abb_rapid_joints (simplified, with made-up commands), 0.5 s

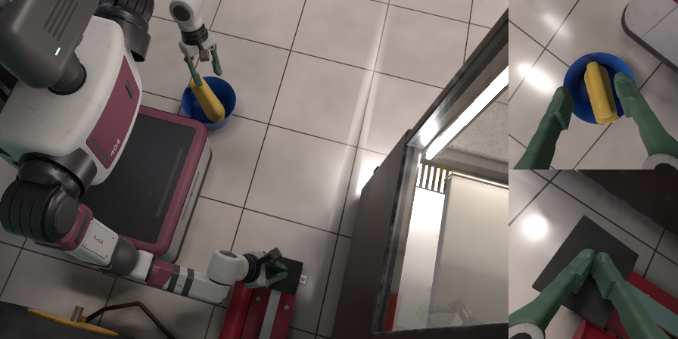R joints 7 3 69 -155 36 -32, 497 -125 130, 65 22 -73, 34 -94 1, 0. L joints -54 69 118 -105 33 -40, 160 327 244, 29 -28 -91, -62 -78 5, 48. Torso joints 189. Camera 451 -321 1379, -7 34 -94, 96 27 2
T_ROB_R: MoveAbsJ [7.5,3.3,68.8,-155.2,36.2,-31.7], v10, fine, tool0;
T_ROB_R: g_MoveTo 0.0;
T_ROB_L: MoveAbsJ [-53.8,68.7,118.4,-105.1,32.8,-40.1], v10, fine, tool0;
T_ROB_L: g_MoveTo 47.6;
Set_torso [189.1];

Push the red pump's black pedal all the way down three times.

T_ROB_R: MoveAbsJ [3.6,12.5,93.9,-150.3,52.0,-22.6], v300, fine, tool0;
T_ROB_R: g_MoveTo 0.3;
T_ROB_L: MoveAbsJ [-53.7,68.7,118.4,-105.1,32.9,-40.0], v10, fine, tool0;
